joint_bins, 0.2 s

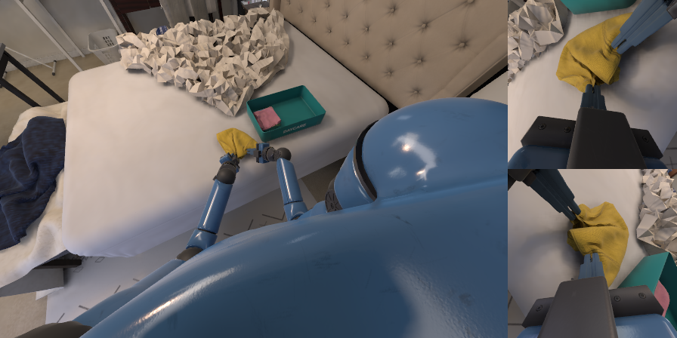R joints 19 -4 97 44 -56 -114, 557 -246 55, 75 35 -56, 66 -31 68, 2. L joints -41 12 80 -18 -39 -35, 567 -144 59, 73 -37 -58, -67 -25 -69, 2. Torso joints 585. Base. Camera 88 -29 809, 42 -22 -88, -45 -89 0

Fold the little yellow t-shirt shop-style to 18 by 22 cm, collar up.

131 130 134 126 120 132 13 131 126 139 135 120 119 2 128 128 128 128
